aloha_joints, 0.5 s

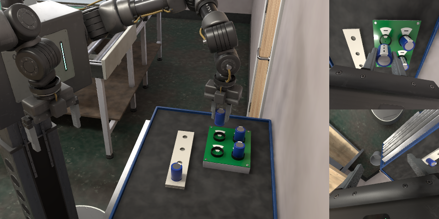R joints 125 22 -91 132 -76 31 -156, 366 -126 263, 0 0 -100, 0 100 0, 110. L joints 115 40 -126 94 -69 18 66, 553 363 127, 0 0 -100, 97 26 0, 34. Torso joints 840. Base. Camera 999 -460 799, -53 63 -57, 77 64 -1
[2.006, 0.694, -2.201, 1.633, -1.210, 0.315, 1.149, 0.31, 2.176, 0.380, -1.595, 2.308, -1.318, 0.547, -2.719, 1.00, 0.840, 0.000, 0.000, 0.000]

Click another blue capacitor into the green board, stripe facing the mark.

[2.009, 0.692, -2.212, 1.613, -1.215, 0.324, 1.096, 0.22, 2.176, 0.378, -1.595, 2.307, -1.318, 0.547, -2.718, 1.00, 0.840, 0.000, 0.000, 0.000]
